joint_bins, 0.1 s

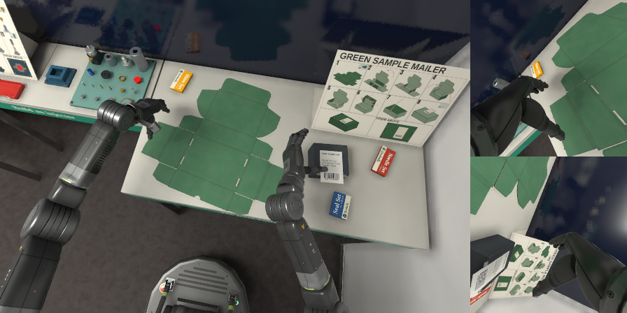R joints 38 32 -33 99 -7 -62 -27, 632 -312 999, 57 -75 -35, 79 62 -4, 96, tips 15 -12 123, 21 106 124, 4 106 125, -13 107 122, -28 104 102. L joints 65 17 -44 46 44 -62 4, 693 206 896, -5 1 -100, -98 21 5, 96, tips 15 12 123, 21 -106 124, 4 -106 125, -13 -107 122, -28 -104 102. Torso joints 325. Base. Camera 328 -133 1715, 33 6 -94, 18 -98 0

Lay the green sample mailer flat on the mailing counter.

130 122 132 121 136 119 151 255 128 128 128 128 128 128 128 128 128 128 128 128 128 128 128 128 128 128 128 128 128 128 255 128 128 128 128 128 128 128 128 128 128 128 128 128 128 128 128 128 128 128
